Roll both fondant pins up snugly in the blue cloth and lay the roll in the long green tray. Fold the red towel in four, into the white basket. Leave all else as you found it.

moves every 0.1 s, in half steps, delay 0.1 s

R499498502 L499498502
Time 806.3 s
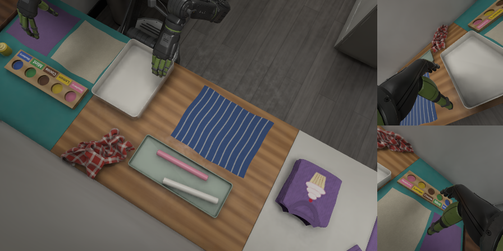C574 R369704406500600500449500414096t515488623i521606624m504606625r487607622l472604602e324672477 L481715376500600500552500586096t515512623i521394624m504394625r487393622l472396602e536713437

R498492503 L499492502
R500480504e501482498 L500478504e500482500
R501462503e501464498 L500462504e499466502
R499450502e501452498 L499448502e500454500
R499444502e503450499 L499444502e501448498
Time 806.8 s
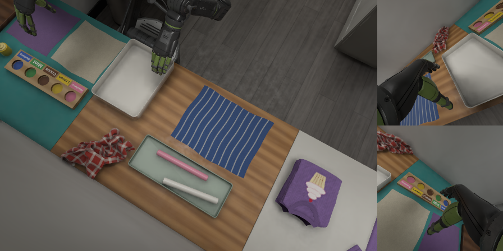C574 R369698406500600500449500414096t515488623i521606624m504606625r487607622l472604602e324668477 L481709376500600501552499586096t515512623i521394624m504394625r487393622l472396602e536709437

R498448503e503452499 L498448503e501452498
R500454504e503456499 L500452504e500458500
R501460503e501460498 L500458504e499464502
R501468503e499464497 L499466502e498468503
R501484503e499480497 Le498484503
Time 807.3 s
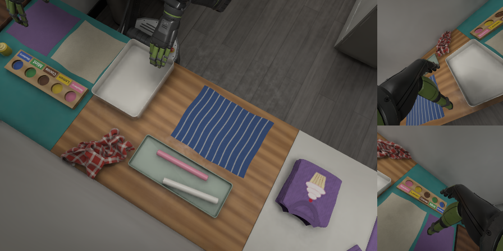C574 R369686406500600500449500414096t515488623i521606624m504606625r487607622l472604602e324656477 L481697376500600500552500586096t515512623i521394624m504394625r487393622l472396602e536696437

R498496503
hold
hold
hold
hold
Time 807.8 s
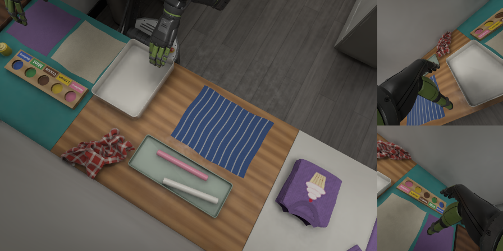C574 R369685406500600500449500414096t515488623i521606624m504606625r487607622l472604602e324653477 L481696375500600501552499586096t515512623i521394624m504394625r487393622l472396602e536694437

B500502500
B500506500
L501496503 B500512500
B500517500
B501522500
B501526501
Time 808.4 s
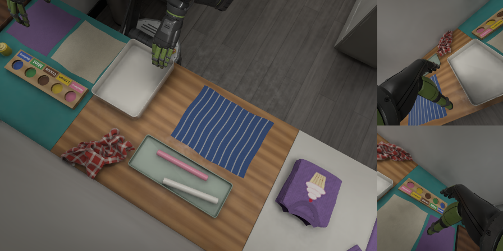C574 R372685404500600500449500414096t515488623i521606624m504606625r487607622l472604602e328653474 L484696373500600500552499586096t515512623i521394624m504394625r487393622l472396602e540694435

B501530501
B501535500
B501539500
B501542501
B501546501
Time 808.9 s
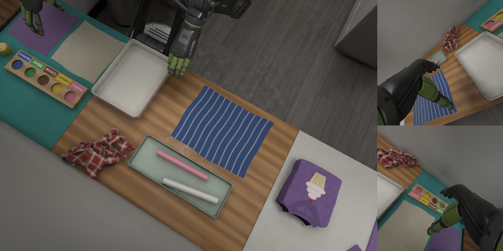C574 R389685393500600500449500414096t515488623i521606624m504606625r487607622l472604602e346653462 L501696363500600501552499586096t515512623i521394624m504394625r487393622l472396602e558694424

B501550500
B501553500
B501555501
B501557501
B501559501
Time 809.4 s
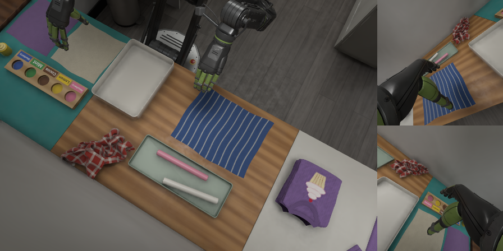C574 R411685380500600500450500414096t515488623i521606624m504606625r487607622l472604602e366653450 L523696350500600501551499586096t515512623i521394624m504394625r487393622l472396602e578694412

B501561501
B501562501
B501562500
B501563500
B501562501
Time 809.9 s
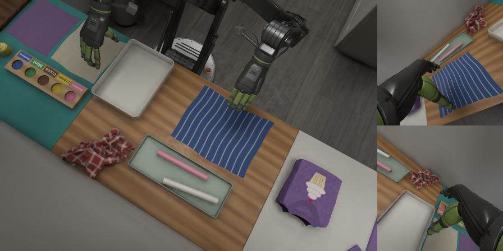C574 R442685361500600500450500413096t515488623i521606624m504606625r487607622l472604602e400653429 L555696331500600501551499586096t515512623i521394624m504394625r487393622l472396602e612694391

B502562501
B502561501
B501559501
B501558501
B501556500
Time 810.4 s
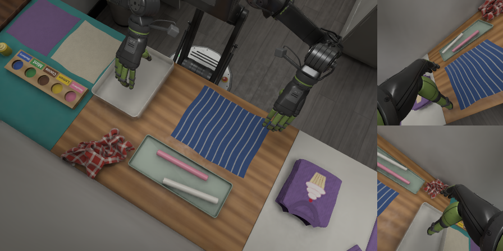C574 R471685343500600501450500413096t515488623i521606624m504606625r487607622l472604602e428653412 L583696314500600501551499586096t515512623i521394624m504394625r487393622l472396602e640694375

B501554500
B501551501
B501548501
B501544501
B501541500
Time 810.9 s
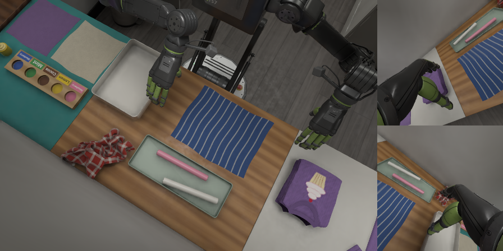C574 R493685330500600501450500413096t515488623i521606624m504606625r487607622l472604602e447653400 L605696301500600501551499586096t515512623i521394624m504394625r487393622l472396602e659694363

B501537500
B500533500
B500528501
B501523500
B501519500
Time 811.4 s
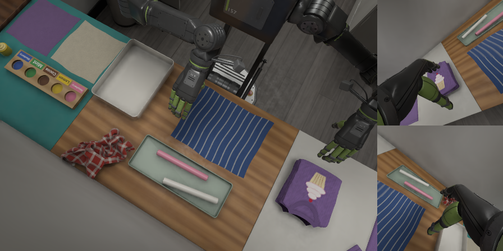C574 R510685320500600501450500413096t515488623i521606624m504606625r487607622l472604602e463653390 L622696291500600501551499586096t515512623i521394624m504394625r487393622l472396602e676694353

B500514500
B500509500
hold
hold
hold
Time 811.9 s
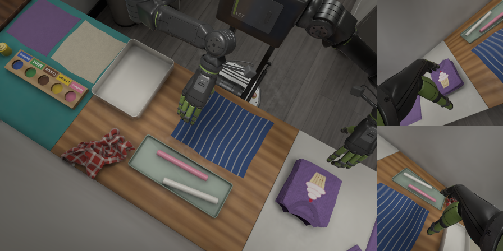C574 R515685316500600501450500413096t515488623i521606624m504606625r487607622l472604602e469653387 L628696288500600501551499586096t515512623i521394624m504394625r487393622l472396602e682694350

hold
hold
hold
hold
hold
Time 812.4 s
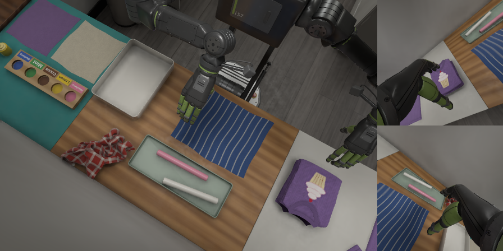C574 R515685316500600500450500413096t515488623i521606624m504606625r487607622l472604602e469653387 L627696288500600501551499586096t515512623i521394624m504394625r487393622l472396602e682694350

hold
hold
Le491512495
L501498503e485522491
Rt500501500i500499500m500499500r500499500l500499500 Lt500499500i500501500m500501500r500501500l500501500e483526490
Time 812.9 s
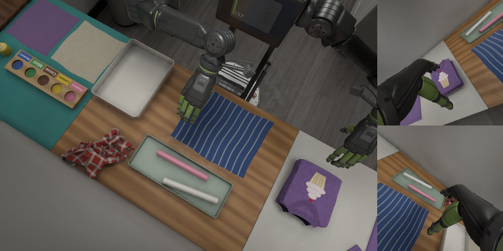C574 R515685317500600500450500413096t515488623i521606624m504606625r487607622l472604602e469653387 L627696288500600500551500586096t515512623i521394624m504394625r487393622l472396602e680696349

R492502509t500512501i500488501m500488500r500488500l500491505 L489500503t500489501i500512501m500512500r500512500l500509505
R483504520t500511501i500487501l500492504 L473504503i500513501
R465510535498500499500t500515501i500487501m500488500r500489500 L446508501t500485501i500513501m500512500r500512500
R448518553t500513500i500488500m500488500r500489500l501490504 L419514499497498501500t500487500i500512500m500512500r500512500l501510504e494476475
R438522561497500501500t500513500i500488500m500488500r500488500l500487502 L406516498496498502500t500487500i500512500m500512500r500512500l501511502e489470468
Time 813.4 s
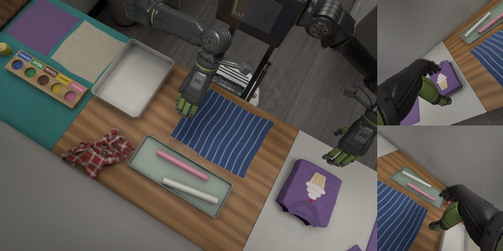C574 R512687320500600500451500413079t515500624i521592625m504595625r488595622l472595607e465655390 L622697287500600501551499586079t515500624i521408625m504406625r487405622l472404607e679695347

R442522559t500512500i500490500m500488500r500488500l500487501 L408516499496500502500t500488500i500510500m500512500r500512500l500512502e491458469
R447520555498500499500t500512500i500489500m500488500r500488500l500490500 L416518501t500488500i500511500m500512500r500512500l500511500e479476464
R442522559498500499500t500510500i500488500m500488500r500488500l500490499 L410522498498498503500t500495500i500502500m500501500r500506500l500505500e444524449
R430528570497502501500t500509500i500495500m500489500r500489500l500496500 L393526497498498503500t501481497i500510498m500504499r500506500l500505500e409558434
R422528577t500502500i500495500m500495500r500495500l500496500 L376524497496500502500t500498500i500503500m500504500
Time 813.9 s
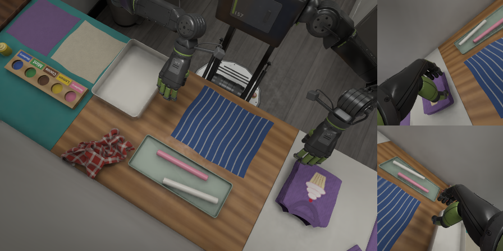C574 R496693335500600498451498413042t515519624i521575626m504576625r488577622l473577609e451661409 L598703286499600499549501587045t515482624i521424626m504422625r488423622l473421609e672690336

R418530579498500499500t500503500m500497500r500497500l500498500 L373524499496500502500t501489498i500509499m500506499
R417530581498500499500t500503499i500496499l500497500 L374526500496498502500t502478493i500514497m500511498
R420530580497500501500t501513497i500492498m500495499 L379528500t500505501i500498500m500501500
R426528577497500501500t500505499i500497499m500498499 L380528499496498502500t499511502
R433526570t500498501i500502501m500501500 L380528499
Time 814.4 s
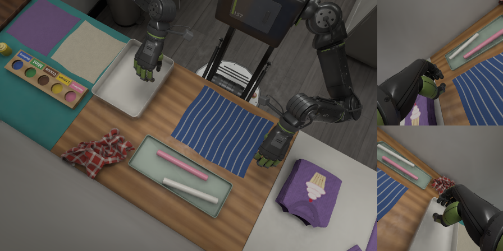C574 R472702357500600495450496414023t516529623i521566624m504568625r488570622l472572609e443669449 L561712285498600496548504587021t516467622i521433624m504429624r488426622l472423610e636704321

R447520555498500499500i500504501 L381528497496498502500
R464514537 L381528497
R482506519 L379530496496500502500
R495500509 L382530495496500502500
R501498503 L385530495496498502500
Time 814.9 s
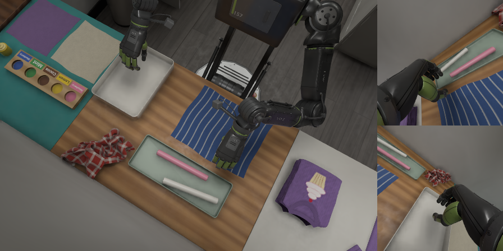C574 R461707368501600494450495413030t515525625i521569625m504570625r488570622l472572609e445669463 L531719284497600494548507588038t515480624i521426625m504427625r488426622l472423610e612707319

R503498499499502502500 L389532495496498502500
L406536493
R504498500500500500500 L425544488498500503500
L452550483
R504496500 L476552481
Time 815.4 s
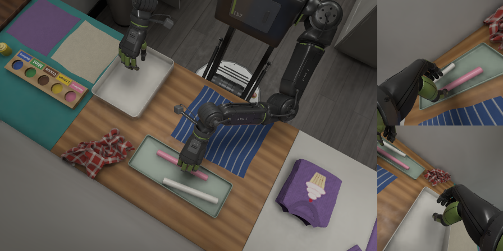C574 R461707368500600494449495414030t515524625i521569625m504570625r488570622l472572609e445669464 L503728281496600491547510588038t515480624i521426625m504427625r488426622l472423610e589705324

L491546483
L499532490
L500518496
hold
hold
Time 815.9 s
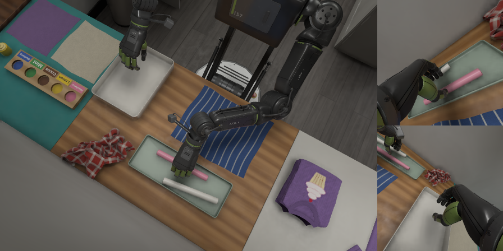C574 R461707368501600494450495414030t515524625i521569625m504570625r488570622l472572609e445669464 L499739278496599491547510588038t515480624i521426625m504427625r488426622l472423610e585707327

hold
hold
hold
R504496500 L505494499
hold
L504496500
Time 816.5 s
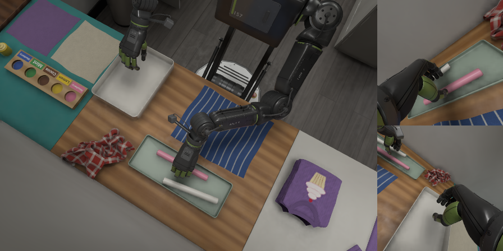C574 R461707368501600494450495414030t515524625i521569625m504570625r488570622l472572609e445669464 L499738278495599491547510588038t515480624i521426625m504427625r488426622l472423610e586707327

R503496502
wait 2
L503506502
L503516502
L502528501e502504504
L502538501500502500500
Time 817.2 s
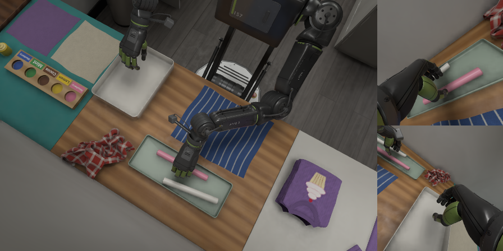C574 R461707368501600494450495414030t515524625i521569625m504570625r488570622l472572609e445669464 L500740278495599491547510588038t515480624i521426625m504427625r488426622l472423610e586708327

L501544498
L501542498
L500530500
L502520501
L504510500
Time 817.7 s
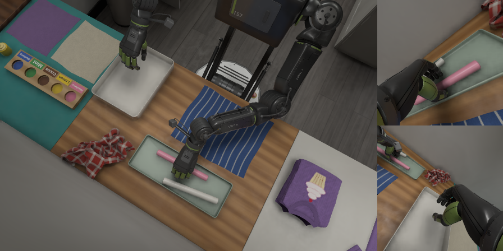C574 R461707368501600494450495414030t515524625i521569625m504570625r488570622l472572609e445669464 L499751277495599491548510587038t515480624i521426625m504427625r488426622l472423610e586710329

hold
hold
hold
L504500500t500489500i500511500m500511500r500512500l500511500
L504494500
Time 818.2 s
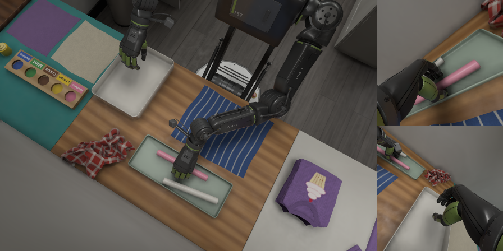C574 R461706368501600493450495414030t515524625i521569625m504570625r488570622l472572609e445669464 L499751278495599491548510587038t515480624i521426625m504427625r488426622l472423610e586710329

Lt500489500i500511500m500511500r500511500l500511500
Lt501491498i500504499m500501499r500504500
Lt503475490i499510496m500504497r500504499
Lt505460480i499518492m500508495r500504498
Lt504461480i499521491m500510495r501505498
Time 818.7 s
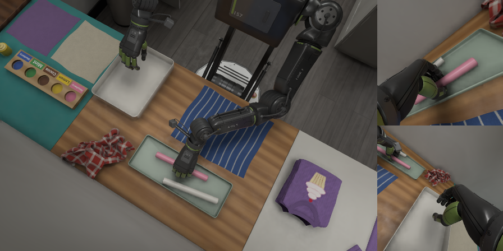C574 R461707368501600494450495414030t515524625i521569625m504570625r488570622l472572609e445669464 L499751277495599491547510587019t516469624i521434625m504435625r487437622l472436610e586710329

L502494501i500525490m501513495r501507498l500501500
L503484502t502464482i500526490
L503472502
L506456506
L512446512
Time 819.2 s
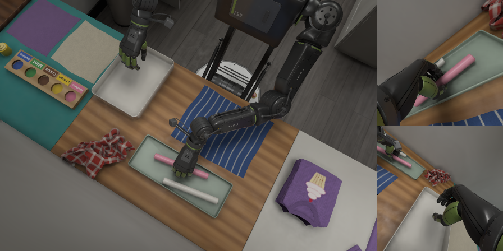C574 R461707368501600494450495414030t515524625i521569625m504570625r488570622l472572609e445669464 L499748278495599491547510587018t518468623i523434625m504435625r488437622l472437610e586710329

L529446526500502500500t500465483i497524491m500511496
L547458542501504498500
L568476559504506498500e565520488
L584490573504508498500t499466484i501524491
L592500580505508496500
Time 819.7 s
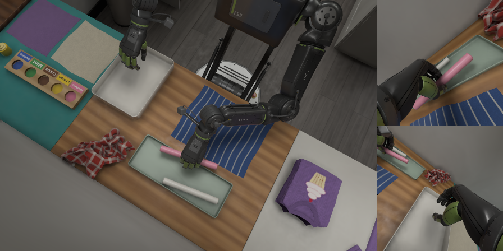C574 R461707368501600494450495414030t515524625i521569625m504570625r488570622l472572609e445669464 L508737287496600492550509586018t518468623i518434625m504436625r487439622l472437610e596712326

L594504584506508497500t499467485i501523491m501510496
L594504584506508497500t498467485
L594506584505508496500t498468485i499522492e583518512
L588510580505508496500i500521492m500509496e578514514
L577518574505506496500e570514518
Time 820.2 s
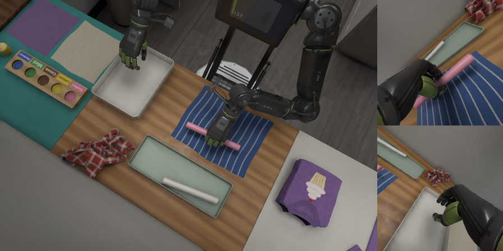C574 R461706368501600493450495414030t515524625i521569625m504570625r488570622l472572609e445669464 L533738309497600495556505583018t517468624i520434625m504436625r488438622l472437610e620719328

L559526558504504498500
L542532543
L525528529
L513520517501500498500
L505510508t498467485
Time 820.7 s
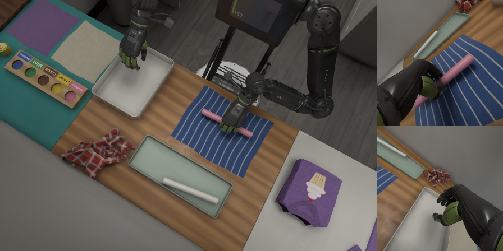C574 R461706368501600494450495414030t515524625i521569625m504570625r488570622l472572609e445669464 L547745323499600498559503581018t517468624i520434625m503436625r487438622l472437610e634723334

hold
L502498501
hold
hold
Lt497468485
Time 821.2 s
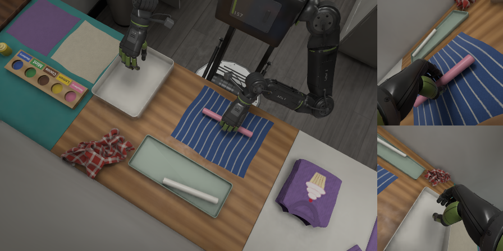C574 R461707368501600494450495414030t515524625i521569625m504570625r488570622l472572609e445669464 L547746324499600498559502581018t516469624i520435625m503436625r487438622l472437610e634724334

L502498501
hold
hold
L503504502500504500500t499467484i500521492m501510496r501508497
L506510501500506500500
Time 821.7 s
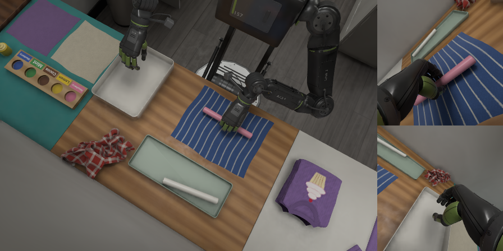C574 R461707368501600494450495414030t515524625i521569625m504570625r488570622l472572609e445669464 L547747324499600498559502581019t514469623i520435625m503436625r487437622l472437610e634724334

L509516501500506500500
L509518501500506500500
L506514501
L503508502
L502504501
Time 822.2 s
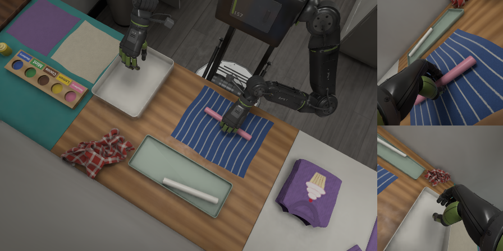C574 R461706368501600494450495414030t515524625i521569625m504570625r488570622l472572609e445669464 L548751324500600499563501578019t514469623i521435625m504436625r488437622l472437610e638724336

hold
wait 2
Lt499482494i500511497m500505498r500504499
Lt501500500i500501500m500501500r500501500
Lt500502500i500498500m500498500r500498500l500498500
Lt500503500i500496500m500496500r500496500l500495500
